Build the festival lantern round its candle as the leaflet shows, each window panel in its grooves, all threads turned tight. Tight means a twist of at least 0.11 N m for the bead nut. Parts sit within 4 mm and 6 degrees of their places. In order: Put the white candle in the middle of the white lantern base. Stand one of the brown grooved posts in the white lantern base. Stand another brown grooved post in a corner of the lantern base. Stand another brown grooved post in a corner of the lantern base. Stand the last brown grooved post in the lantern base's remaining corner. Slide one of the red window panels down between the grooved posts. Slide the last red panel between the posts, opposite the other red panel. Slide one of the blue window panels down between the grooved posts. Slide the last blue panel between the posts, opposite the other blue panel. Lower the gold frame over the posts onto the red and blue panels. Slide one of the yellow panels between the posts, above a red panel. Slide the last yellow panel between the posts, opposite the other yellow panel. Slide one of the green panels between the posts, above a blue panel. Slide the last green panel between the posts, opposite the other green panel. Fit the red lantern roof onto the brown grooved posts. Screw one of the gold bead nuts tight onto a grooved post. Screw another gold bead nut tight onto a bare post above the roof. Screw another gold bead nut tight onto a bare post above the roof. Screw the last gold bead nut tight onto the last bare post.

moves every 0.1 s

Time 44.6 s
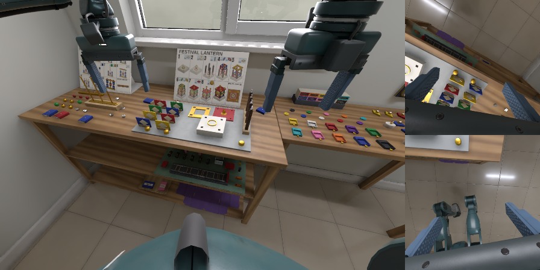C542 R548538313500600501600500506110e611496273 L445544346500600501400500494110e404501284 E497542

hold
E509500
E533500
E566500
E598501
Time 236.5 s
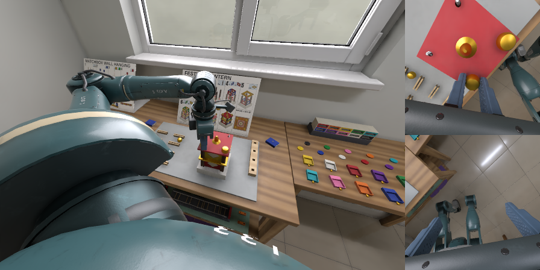C541 R593541246500600501567500426110e600499172 L497596340500600500509500400023e422546342 E548542

L500501501500559499500
L500501501501559500500
L500501501501559500500
L500501500501559500500
L501501500501559500500
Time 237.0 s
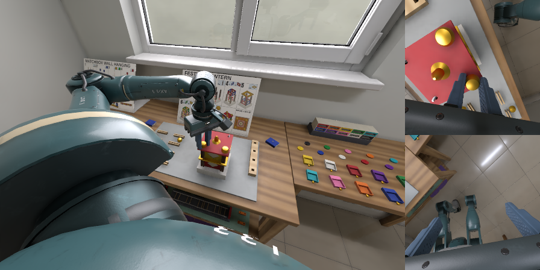C541 R593542246500600501567500426110e600499172 L497596340500600500414500448023e422546342 E548542

L501501501501559499500
L501501501500560499500
L501501501500559499500
L501501500501556499500
L500501500501537499500
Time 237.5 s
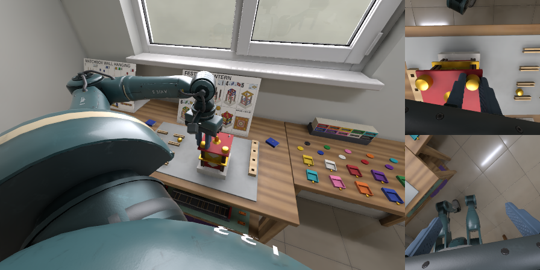C541 R593541246500600501567500426110e600499172 L497596341500600500415500553023e422546342 E548542

L500501500500514500500
hold
hold
L500501500500500499510
hold
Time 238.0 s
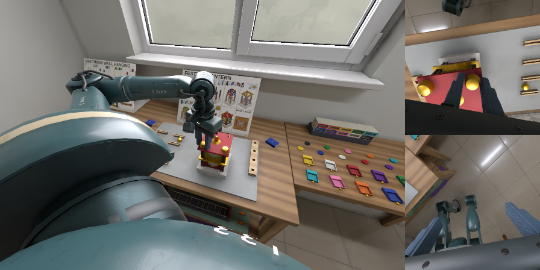C541 R593541246500600501567500426110e600499172 L497596341501600500423501564032e422546341 E548542

hold
hold
L501500500500497500500
L500500500500478500500
L500500500500455500500
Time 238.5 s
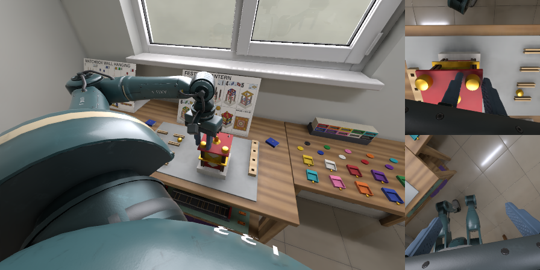C541 R593541246500600501567500426110e600499172 L497596340501600500410501544033e421546341 E548542

L500499500500444500500
L500499500500443500500
L500500500499442500500
L500501500499442500500e500498501
L500500500500442500500
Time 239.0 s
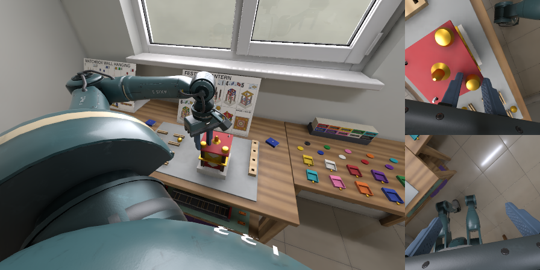C541 R593541246500600501567500426110e600499172 L497596340501600500414501449033e422546341 E548542

L500499500500442500500
L500500500499442500500
L500500500499442500500
L500500500500443500500
L500500500500443500500
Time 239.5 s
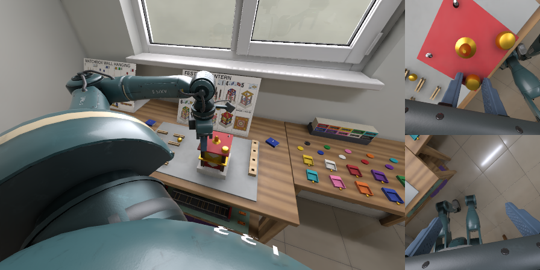C541 R593541246500600501567500426110e600499172 L497596340501600500517500401033e422546341 E548542

L500500500500442500500
L500500500500442500500
L500500500500442500500
L500500500500442500500
L500500500499442500500e500497501
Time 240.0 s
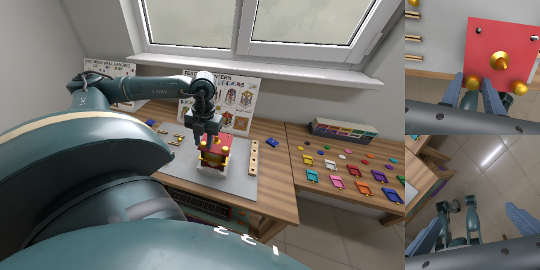C541 R593541246500600501567500426110e600499172 L497596340501600501596500470033e422546342 E548542

L500500500499443500500
L500499500500442500500
L500500500500445500467
L500500500500464500500
hold
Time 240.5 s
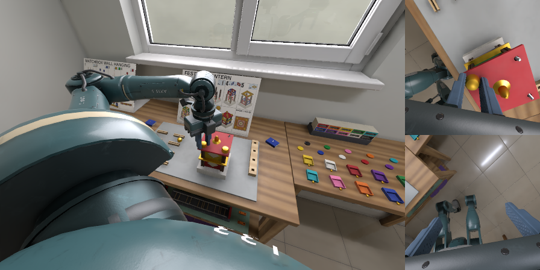C541 R593541246500600501567500426110e600499172 L497595341501600501584499554024e422546341 E548542

L500500500500498500500
L500500500500503500500
L500500500500523500500
L500501500500546500500
L500501500500557500500
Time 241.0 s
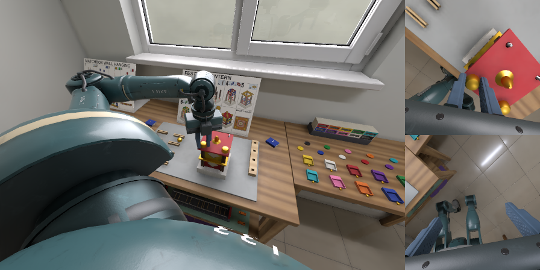C541 R593541246500600501567500426110e600499172 L497596341501600500598499522023e422546342 E548542

L500501500501558500500
L500501500501559500500
L500501500500559500500
L500501500500559500500
L500501500500560500500
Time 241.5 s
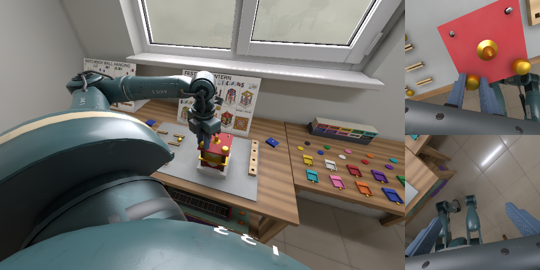C541 R593541246500600501567500426110e600499172 L497596340501600500553500415023e422546342 E548542

L500501500500560500500
L500501500500559500500e498496501
L500501500501559500500
L500501501501559499500
L500501501500559499500
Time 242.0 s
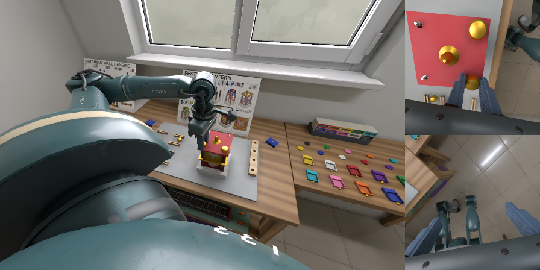C541 R593542246500600501567500426110e600499172 L497596340501600500447500415023e422545342 E548542

L501501501500559500500
L501501501501559500500
L501501500501559499500
L500501500501560499500
L501501501500559499500
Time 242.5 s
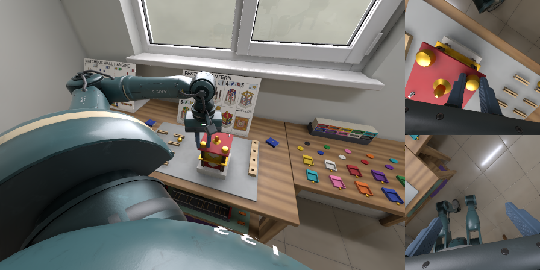C541 R593541246500600501567500426110e600499172 L497596340500600500401500511023e422546342 E548542

L501501501500557500500
L501501500501554500500
L501501500500545499500
L501501500500533499500
L501501500500519500500
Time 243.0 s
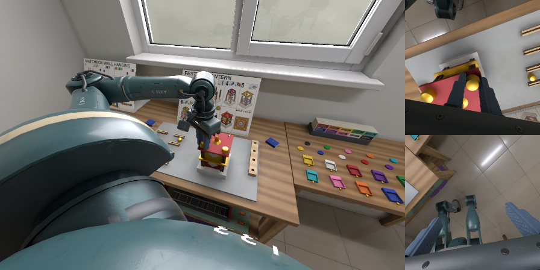C541 R593541246500600501567500426110e600499172 L497596340500600500439500579023e422546341 E548542

hold
hold
L500500500500500500500
hold
hold
hold
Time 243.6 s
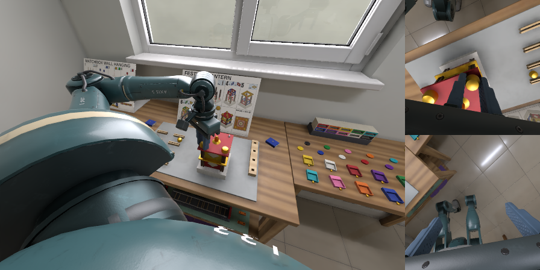C541 R593541246500600501567500426110e600499172 L497596340500600500441500581023e422546341 E548542

L501500500500500500510
hold
hold
hold
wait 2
L500485500500501499500
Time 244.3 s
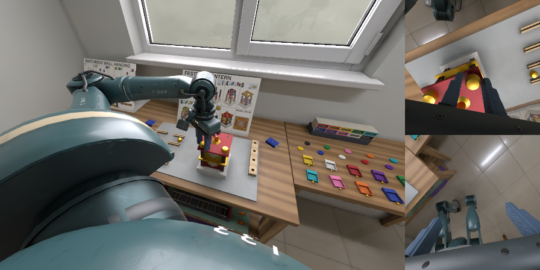C541 R593541246500600501567500426110e600499172 L497596340500600500441500581033e422546342 E548542

L500472501500500499500
L498476503500494500500
L496487506500486501505
L493494511500473500500
L489498516500460500500
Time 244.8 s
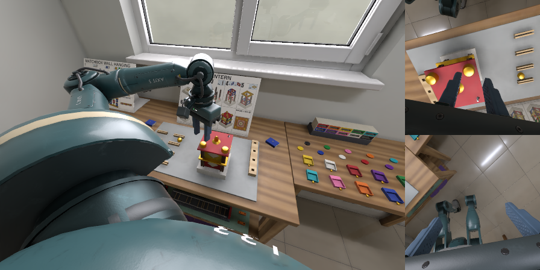C541 R593541246500600501567500426110e600499172 L496586342501600501429500571038e421544341 E548542

L486502519499452500500
L486505521499449500500
L486510522500447500500
L485515522500446500500
L485520521500447500500
